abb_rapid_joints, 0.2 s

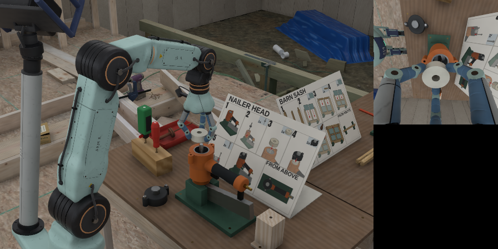R joints -9 1 97 -2 71 33, 409 63 269, -1 0 -100, 92 -40 -1, 48, tips 0 -31 146, 27 16 146, -29 17 146. Torso joints 152. Base. Camera -374 -888 971, 54 70 -48, 79 -61 -1
MoveAbsJ [-9.4,0.6,97.2,-2.0,71.5,33.2], vmax, fine, tool0;
g_MoveTo 47.9;
Set_thumb [0.0,-31.2,145.9];
Set_index [27.1,15.6,146.0];
Set_middle [-28.8,16.7,145.9];
Set_torso [151.8];
Set_base [0.0,0.0,0.0];

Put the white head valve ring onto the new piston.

MoveAbsJ [-9.3,2.4,97.3,-1.7,68.9,35.0], vmax, fine, tool0;
g_MoveTo 33.3;
Set_thumb [0.0,-19.3,141.6];
Set_index [11.1,5.7,139.5];
Set_middle [-12.6,7.7,140.3];
Set_base [0.1,0.1,0.0];
